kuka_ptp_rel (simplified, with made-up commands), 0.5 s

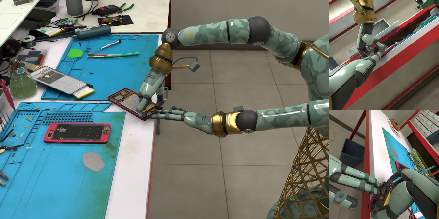R joints 126 -6 -56 70 -101 60 113, 513 -316 765, 0 -3 -100, 99 10 -1, 22, tips 13 16 91, 13 63 92, 5 38 53. L joints 98 -23 58 46 -28 1 -18, 467 -256 707, 17 -56 -81, -56 62 -55, 25, tips 47 -87 62, 22 -122 80, 4 -128 86. Torso joints 402. Camera 1129 410 1401, -56 -62 -55, -73 68 -1

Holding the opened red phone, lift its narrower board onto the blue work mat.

R: PTP_REL {A1 -0.64, A2 0.01, A3 0.34, A4 -0.11, A5 0.36, A6 -0.55, A7 -0.12}
R: GRIP(6.6)
L: PTP_REL {A1 -1.49, A2 0.82, A3 7.60, A4 -4.56, A5 -2.99, A6 -8.06, A7 -5.04}
L: GRIP(21.6)
L: SET_index({index_x -0.2, index_y -0.2, index_z -0.6})
L: SET_middle({middle_x -0.1, middle_y -1.9, middle_z -1.3})
